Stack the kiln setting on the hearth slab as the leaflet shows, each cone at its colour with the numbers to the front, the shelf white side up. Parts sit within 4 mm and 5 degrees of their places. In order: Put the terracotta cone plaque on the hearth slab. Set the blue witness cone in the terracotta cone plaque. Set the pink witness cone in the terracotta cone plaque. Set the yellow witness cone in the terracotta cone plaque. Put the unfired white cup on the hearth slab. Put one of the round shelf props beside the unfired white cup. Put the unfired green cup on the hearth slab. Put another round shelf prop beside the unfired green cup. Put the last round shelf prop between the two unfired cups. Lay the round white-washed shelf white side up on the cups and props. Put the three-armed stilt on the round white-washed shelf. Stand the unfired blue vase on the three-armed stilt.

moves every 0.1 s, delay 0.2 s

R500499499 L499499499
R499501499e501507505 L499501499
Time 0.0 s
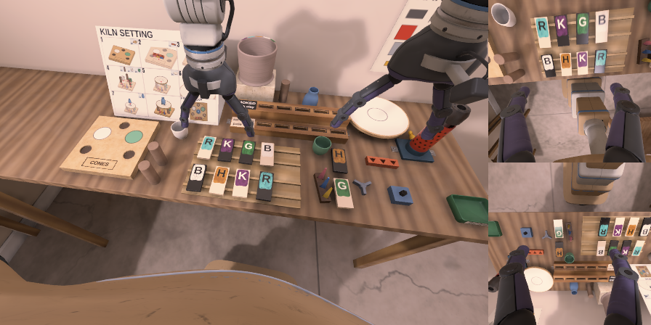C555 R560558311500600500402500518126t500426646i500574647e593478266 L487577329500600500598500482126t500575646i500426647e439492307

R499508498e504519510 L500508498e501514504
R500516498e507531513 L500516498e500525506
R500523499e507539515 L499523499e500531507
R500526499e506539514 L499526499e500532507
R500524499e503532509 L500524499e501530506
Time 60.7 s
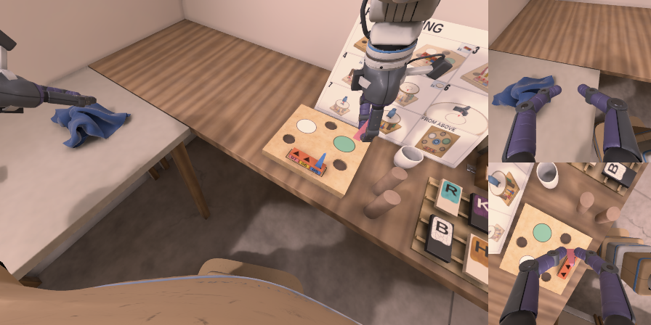C555 R565573324524597495481500402010t500487646i500514647e574490280 L414568342526567570594500465026t500521646i500479646e363538256

B502527517
B502518511
B501509506
hold
hold
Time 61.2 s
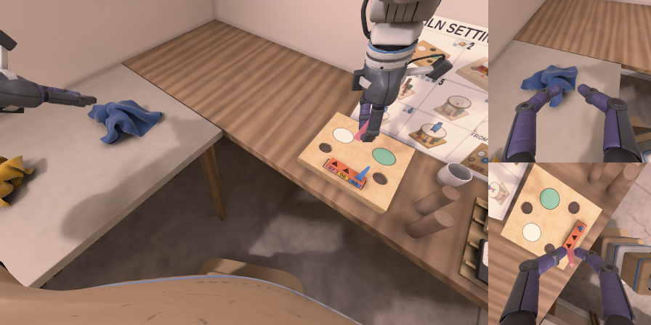C555 R565573324524597495481500402010t500487646i500514647e574490280 L414568342526567570594500465026t500521646i500479646e363538256

hold
hold
hold
hold
hold
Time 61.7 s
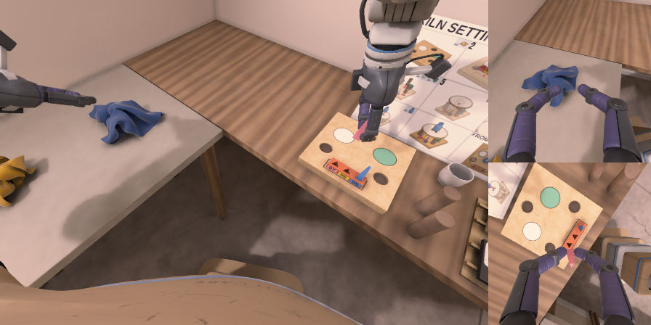C555 R564574324524597495481500402010t500487646i500514647e573490280 L413568342526567570594500465026t500521646i500479646e362538256

R500510498
R499522499
R498532499
R498538499
R498535499501500501500
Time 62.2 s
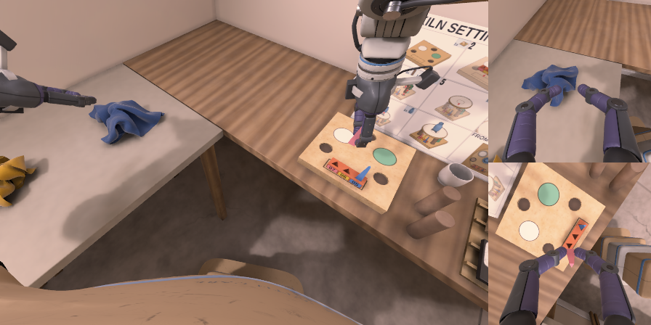C555 R564582324524597495481500402010t500487646i500514647e574494283 L413568342526567570594500465026t500521646i500479646e362538256

R498530498
R499521498
R500513499
R500506499
hold
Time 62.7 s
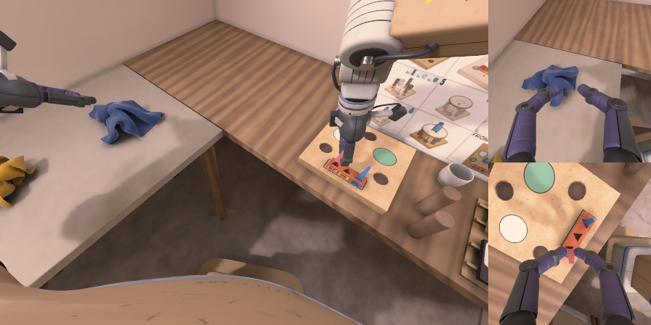C555 R562597324523597496481500402010t500487646i500514647e575503287 L413568342526567570594500465026t500521646i500479646e362538256

R501499498
hold
R501499499
hold
hold
R502500499499499501500
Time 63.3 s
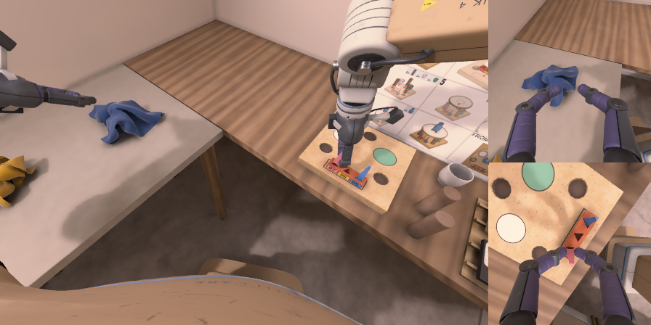C555 R562598324523597496481500402010t500487646i500514647e575503287 L413568342526567570594500465026t500521646i500479646e362538256

R502502500497499501500
hold
hold
hold
hold
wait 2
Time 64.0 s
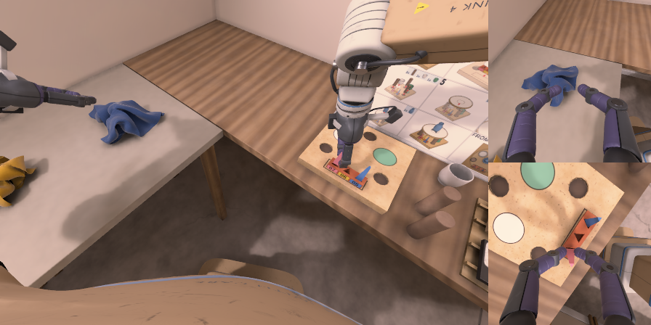C555 R563598325522597493482497402010t500487646i500514647e574505288 L413568342526567570594500465026t500521646i500479646e362538256

hold
R501500498
R501502498
R501503498500501501500
R501503498
R501503498
R501503498
R501503499
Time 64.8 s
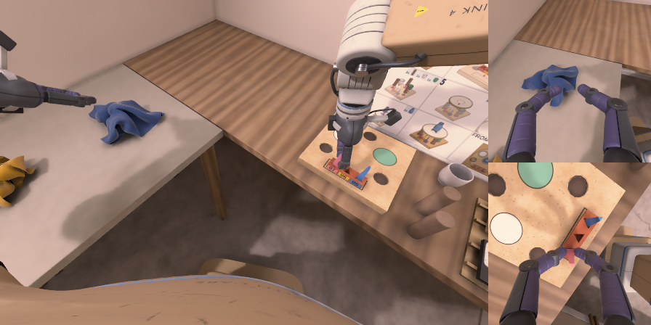C555 R563600324522597493481497402010t500487646i500514647e575506288 L413568342526567570594500465026t500521646i500479646e362538256

R501504499
hold
hold
hold
hold
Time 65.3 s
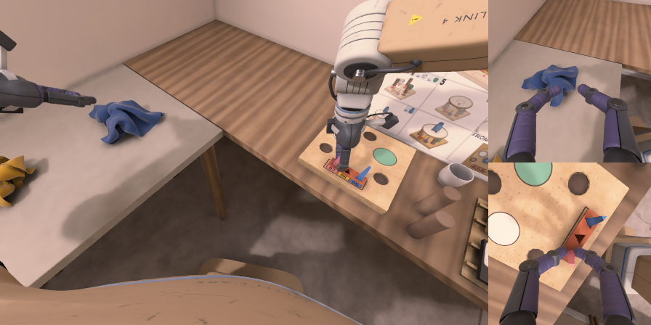C555 R563602325522597493481497402010t500488646i500514647e575507289 L413568342526567570594500465026t500521646i500479646e362538256

Rt500501500i500498499
Rt500501500i500499500
Rt500498500i500502500
Rt500496500i500504500
Rt500491500i500508500
R501497498i500506500
R501489498i500503500
R501481499t500499500
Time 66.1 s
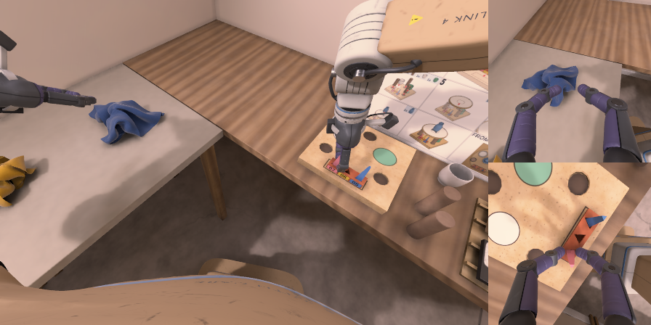C555 R563602324522597493481497402022t500481646i500520647e575507289 L413568342526567570594500465026t500521646i500479646e362538256

R501477499
R500477498500499500500
R501478498500495501500
R501480498499489502500
R501486497498480504500
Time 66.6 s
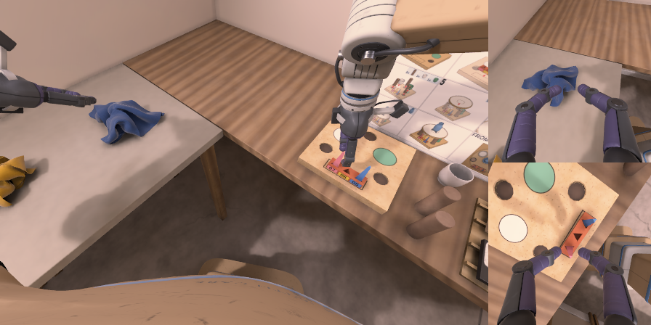C555 R563591324521598494484497401026t500479646i500521647e575500286 L413568342526567570594500465026t500521646i500479646e362538256

R501490496498472505500
R501492495499467506500
R501494494499466506500
R501495494500466506500
R501495494500466505500
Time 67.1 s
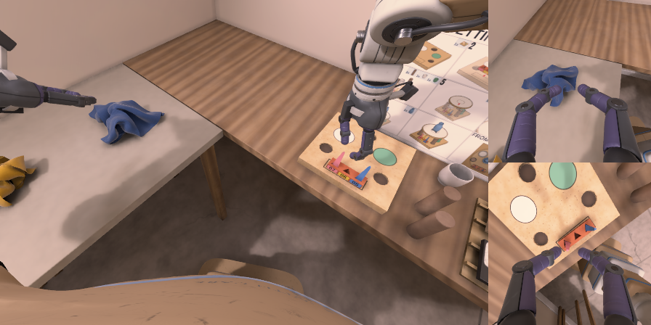C555 R563586323514599500534495406026t500479646i500521647e582493281 L413568342526567570594500465026t500521646i500479646e362538256

R501495493501466504500
R501496493501465504500e517496492
R501497494502466503500e520502495
R501497494503466503500e520502494
R501496493504465502500
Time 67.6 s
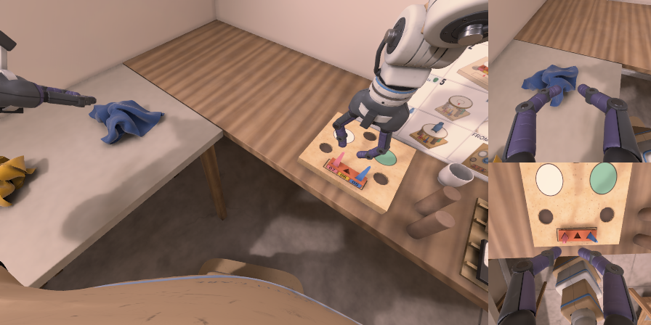C555 R562585321505600507580500439026t500479646i500521647e592490277 L413568342526567570594500465026t500521646i500479646e362538256

R501496493504465501500
R501497493505465501500
R500497493505466501500e519504493
R501497493505468500500e518505494
R501497493506469499500
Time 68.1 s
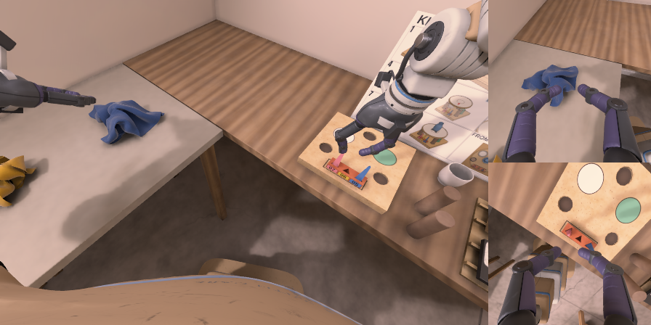C555 R562583318495599515600505505026t500479646i500521647e602489272 L413568342526567570594500465026t500521646i500479646e362538256

R500496494506475499500
R500497494504480500500
R501497495503485500500
R501498496502490500500
R501498497501495500500
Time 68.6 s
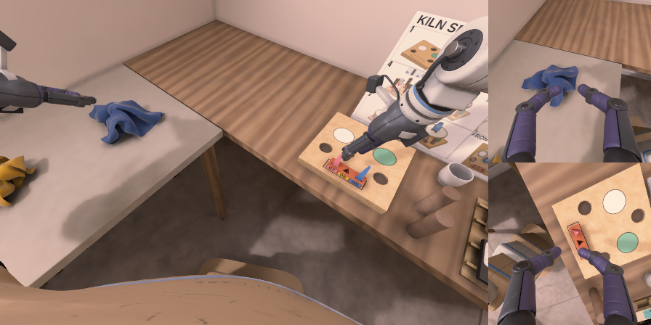C555 R562582315488597520588501547026t500479646i500521647e608489268 L413568342526567570594500465026t500521646i500479646e362538256

hold
hold
hold
B500498499
B499493496
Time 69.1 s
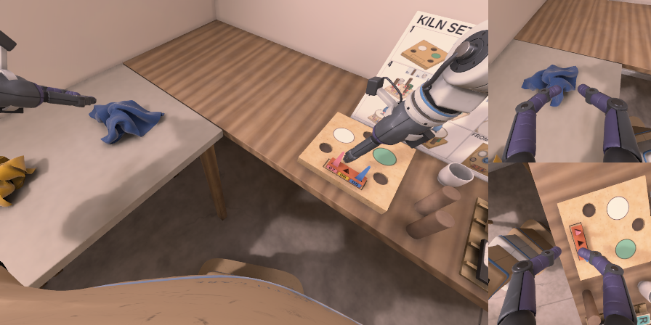C555 R562582315487597520586501551026t500479646i500521647e608489267 L413568342526567570594500465026t500521646i500479646e362538256

B498485491
B497476485
B495467479
B494460475
B493453471
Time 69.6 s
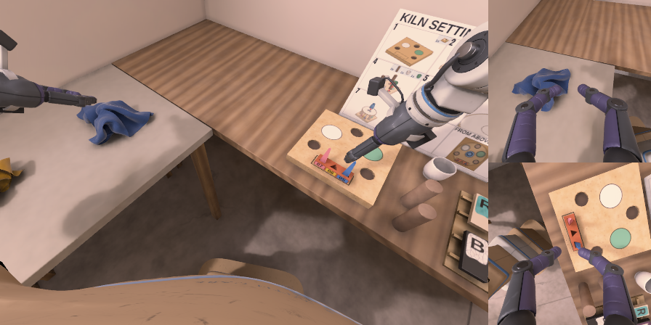C555 R562582315487597520586501551026t500479646i500521647e610489267 L414568342526567570594500465026t500521646i500479646e363538256

B492447468
B491442464
B490436461
B490433458
B489431457
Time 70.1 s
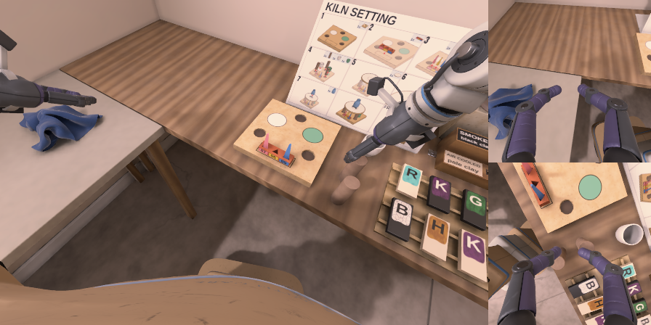C555 R562582315487597520586501551026t500479646i500521647e605489269 L414568342526567570594500465026t500521646i500479646e358538255

B489429456
B488428456
B488428455
B488429456
B490434459
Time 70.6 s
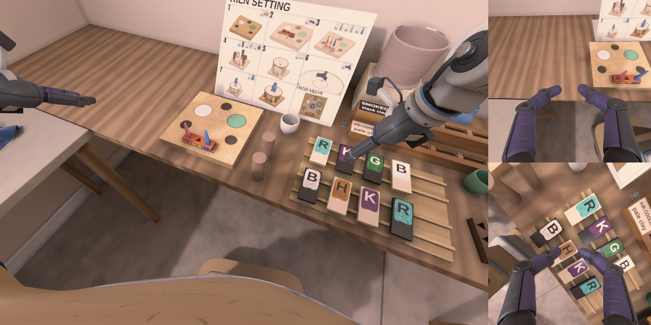C555 R562582315487597520586501551026t500479646i500521647e609489267 L413568342526567570594500465026t500521646i500479646e362538256

B490438462
B491440463
B492447467
L499499499 B493451470
B494459475
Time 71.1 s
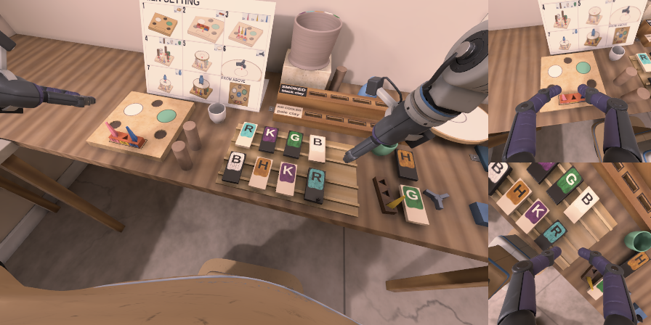C555 R562582315487597520586501551026t500479646i500521647e608489267 L413568342526567570594500465026t500521646i500479646e362538256

B495467480
B496475484
B498483489
B499491494
hold
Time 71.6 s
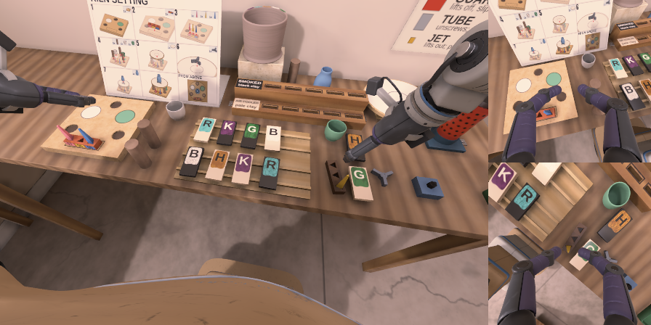C555 R561582315487597520586501551026t500479646i500521647e607489268 L413568342526567570594500465026t500521646i500479646e361538256

hold
hold
hold
hold
R500508496504500502500
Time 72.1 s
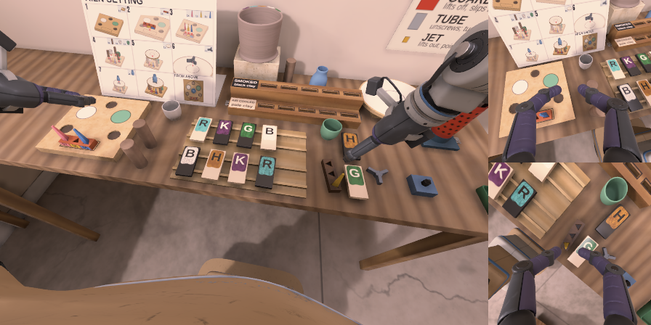C555 R562582315487597520586501551026t500479646i500521647e608489267 L413568342526567570594500465026t500521646i500479646e362538256

R498517494507501504500
R498520493509501505500e517520502
R498519494509501505500e519525503
R499515495507500504500e514522503
R499511496505500502500
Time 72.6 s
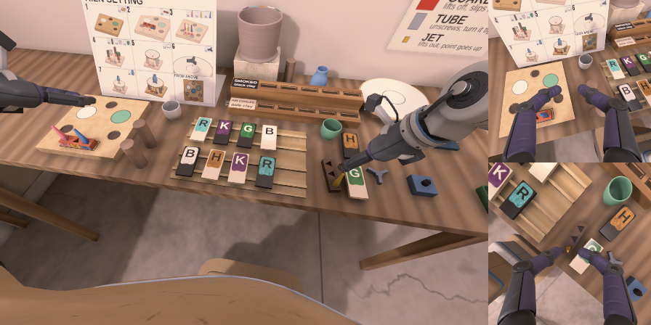C555 R560590313482593531587500550026t500479646i500521647e615497268 L413568342526567570594500465026t500521646i500479646e362538256

R500506497
hold
R501499499
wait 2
R501509499
R501520499
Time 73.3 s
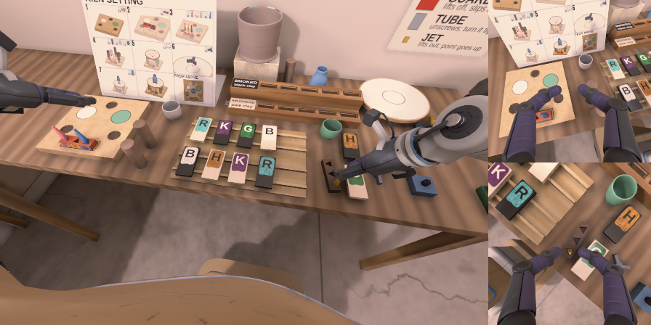C555 R560593313480591535587500550026t500479646i500521647e617500269 L413568342526567570594500465026t500521646i500479646e362538256

R501525499e503524510
R501524499500501501500e506528508
R501520498
R501514498
R501507498
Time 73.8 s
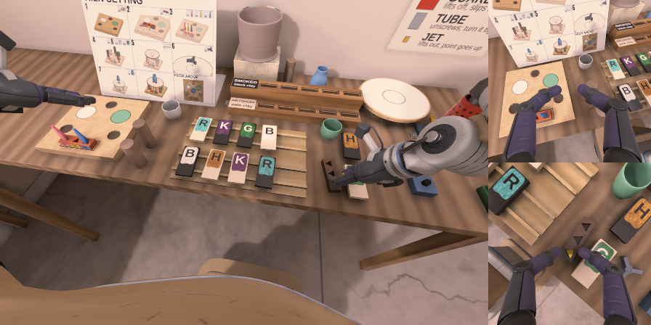C555 R560605313480591535587501549026t500479646i500521647e618511273 L413568342526567570594500465026t500521646i500479646e362538256

hold
hold
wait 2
R500499500t500506500i500495500
R500500500
Rt500506500i500495500
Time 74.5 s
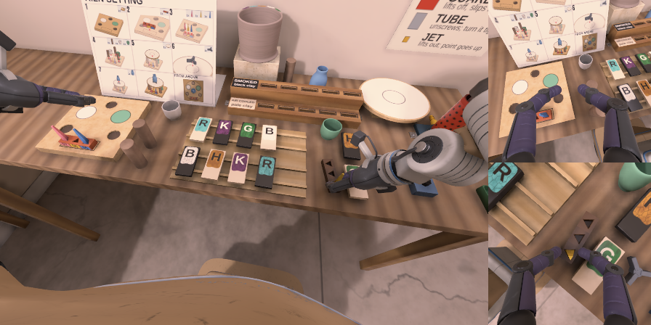C555 R560607313480591535587500549024t500480646i500521647e618513273 L413568342526567570594500465026t500521646i500479646e362538256

Rt500506500i500495500
Rt500505500i500495500
Rt500506500i500495500
Rt500502499i500497499
Rt500502498i500496498
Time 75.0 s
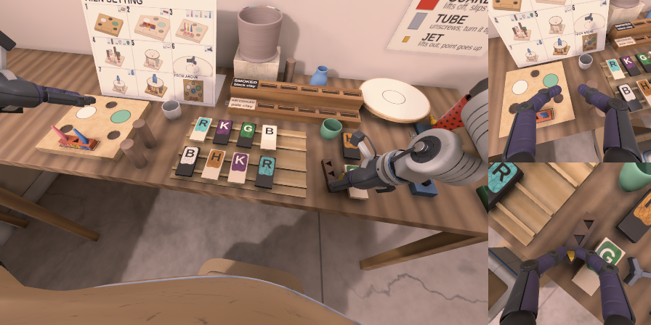C555 R560607313480591535587501549010t500488647i500515647e618513273 L413568342526567570594500465026t500521646i500479646e362538256

hold
hold
R501494499i500497499
R501488499
R500483498500501500500
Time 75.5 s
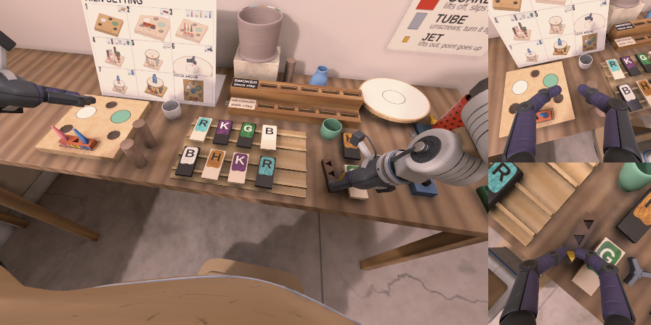C555 R560606313480591535587500549010t500487646i500514647e618512273 L413568342526567570594500465026t500521646i500479646e362538256

R500481498499504500500
R501480497495512501500
R503481497492521501500
R504482496491528501500
R504483494490531501500e481480504
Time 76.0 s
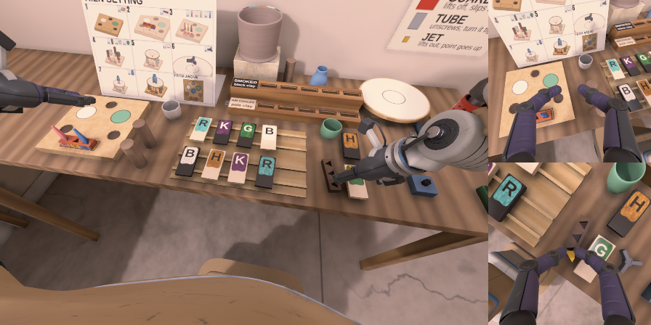C555 R561598312484593533594504534010t500487646i500514647e615505272 L413568342526567570594500465026t500521646i500479646e362538256

R505485494491532500500e480481504
R505487494492533500500e481484504
R504488494493534499500
R504488494494533498500
R504488494495533497500
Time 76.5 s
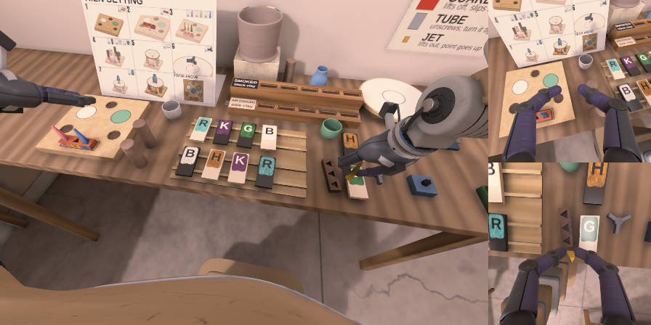C555 R563590309501598522597505474010t500487646i500514647e606496274 L413568342526567570594500465026t500521646i500479646e362538256

R505488494496533497500
R505489494497533496500
R504489494498533495500e478491504
R504489494499533494500e473486501
R505489494500532494500e475488500
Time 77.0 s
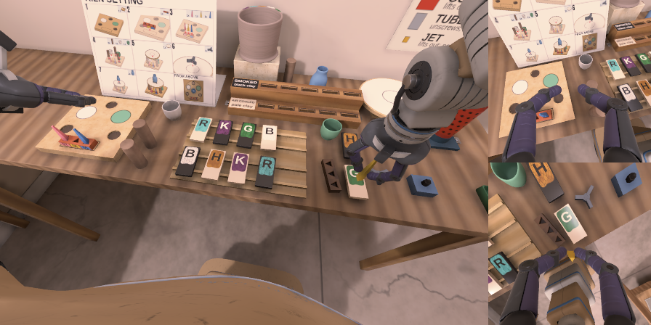C555 R566585306517598510564497424010t500487646i500514647e596491276 L413568342526567570594500465026t500521646i500479646e362538256

R505488494502532493500e475489500
R506488493502532492500e474490499
R506488493503530492500e476491498
R506488493503528492500e477491497
R505488494503523493500e480492497
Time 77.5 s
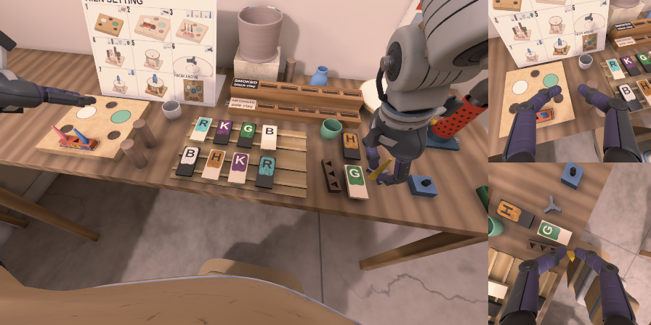C555 R569579303532595498511495401010t500487646i500514647e584485275 L413568342526567570594500465026t500521646i500479646e362538256

R505490494503518494500e484493496
R504492495502513495500e487494496
R503493496502509497500e490495497
R502496497e495498498
R502498498
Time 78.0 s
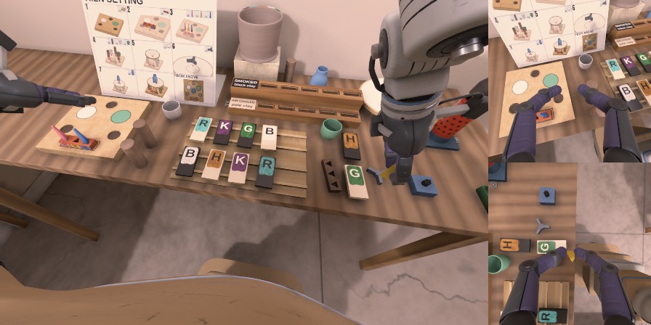C555 R571574301540591492480500402010t500487646i500514647e576481273 L413568342526567570594500465026t500521646i500479646e362538256

R501499499500500500500
hold
hold
R501499498 B500504502
B501512507
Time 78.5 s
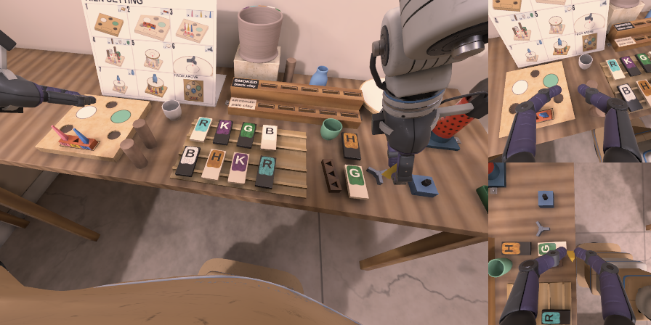C555 R571574301540591491478500402010t500487646i500514647e576480272 L413568342526567570594500465026t500521646i500479646e362538256

B503520513
B503528518
B504537522
B504544527
B505551532
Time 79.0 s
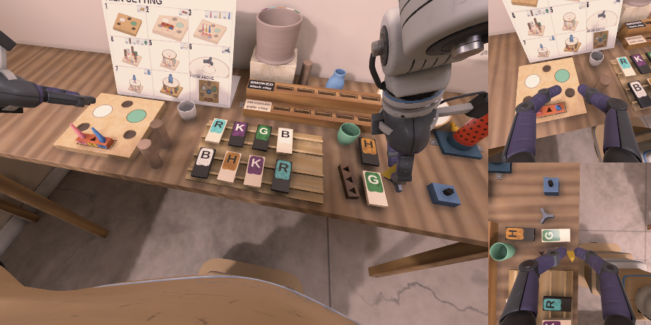C555 R571574301540591491479500402010t500487646i500514647e575480272 L413568342526567570594500465026t500521646i500479646e361538256

B505558536
B506563538
B506565540
B506569543
B505570544
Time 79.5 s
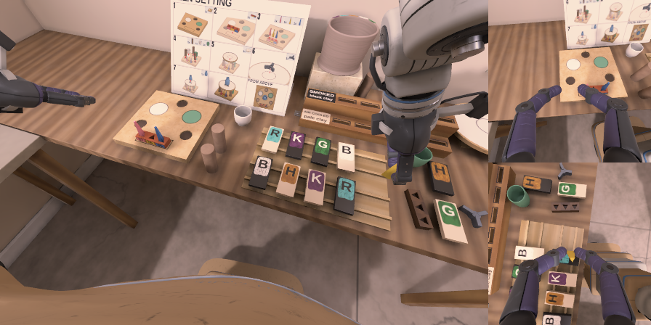C555 R571574301540591491479500402010t500487646i500514647e576480272 L413568342526567570594500465026t500521646i500479646e362538256

B505573545
B506572544
B506570543
B506567541
B506565540
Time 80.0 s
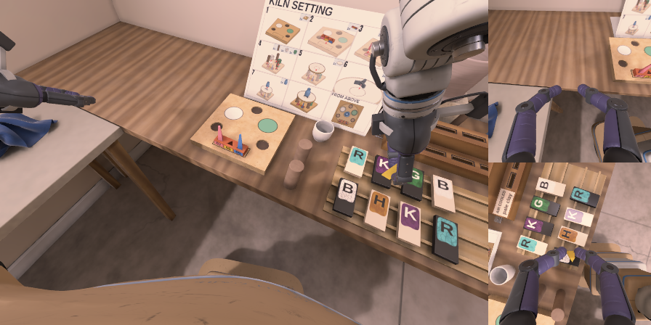C555 R571574300540591491479500402010t500487646i500514647e577480272 L413568342526567570594500465026t500521646i500479646e363538256

B505562538
B505557535
B504549531
B504542527
B504536522
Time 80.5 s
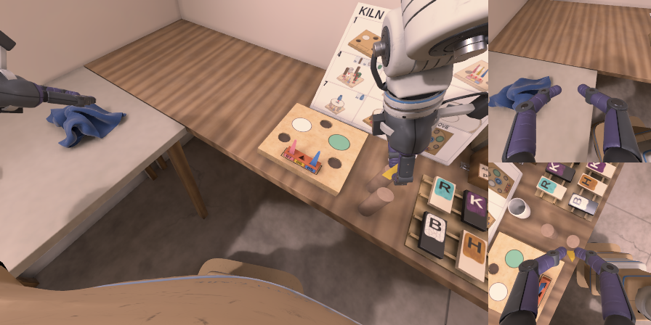C555 R572574300540591491479500402010t500487646i500514647e580480270 L414568342526567570594500465026t500521646i500479646e365538257

B503528517
B502518511
B501510506
hold
hold
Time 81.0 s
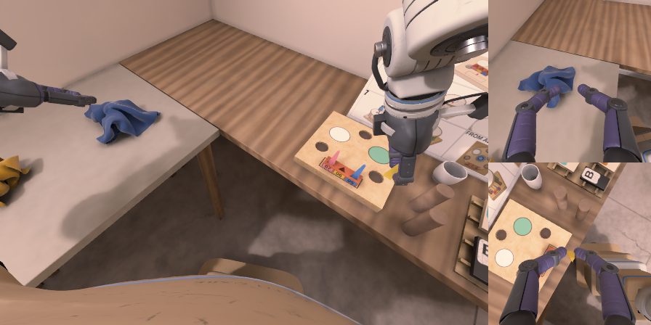C555 R572574300540591491479500402010t500487646i500514647e578480272 L414568342526567570594500465026t500521646i500479646e363538257

hold
hold
hold
hold
hold
